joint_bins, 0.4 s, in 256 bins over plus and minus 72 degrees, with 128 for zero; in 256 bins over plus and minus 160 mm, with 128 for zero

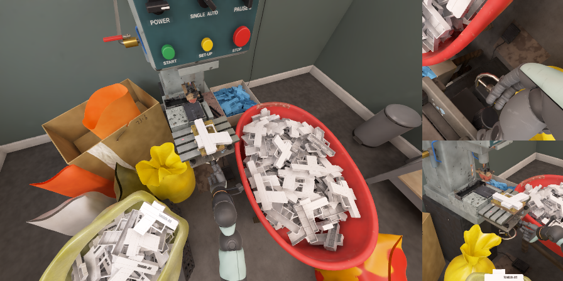R joints 18 -9 117 -9 -53 164, 495 -129 667, 100 -1 0, 0 -27 -96, 39, tips 15 20 125, 23 74 125, 5 74 125, -11 40 66, -27 38 59. Torso joints 38. Base. Camera 263 -24 1308, 48 -18 -86, -36 -93 0

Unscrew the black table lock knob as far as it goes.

128 128 128 128 128 128 74 128 133 128 127 123 128 128 124 128 128 128 128 128 128 128 128 128 128 128
